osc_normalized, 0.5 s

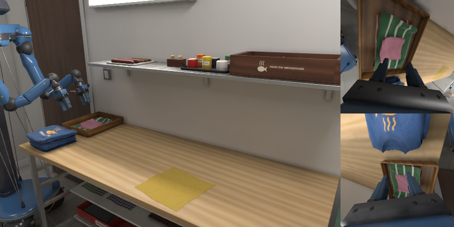R 515 14 194, 43 -9 -90, -86 24 -44, 48. L 565 191 189, 41 -19 -89, 86 -26 45, 48. Base. Camera 1645 -1618 724, -22 93 -30, 97 23 -2

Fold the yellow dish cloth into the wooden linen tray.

[0.074, -0.475, 0.059, -0.015, 0.078, 0.105, -0.11, 0.060, -0.145, 0.065, 0.106, 0.061, 0.157, -0.11, 0.000, 0.000, 0.000]
